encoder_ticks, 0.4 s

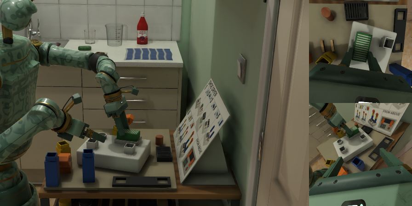R joints 31 54 8 112 -113 99 -64, 500 -306 205, 41 71 -57, 86 -50 0, 110. L joints 97 2 -84 78 -145 103 37, 569 -68 121, 31 -8 -95, -12 -99 4, 43. Torso joints 245. Base. Camera 869 -1566 794, -11 93 -35, 99 13 2
2397,2661,2139,3324,765,3176,1324,110,3150,2065,1090,2933,401,3221,2469,43,245,0,0,2048

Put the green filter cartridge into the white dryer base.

2399,2661,2139,3325,766,3177,1325,110,3174,2051,1046,2933,410,3207,2497,33,244,0,0,2048
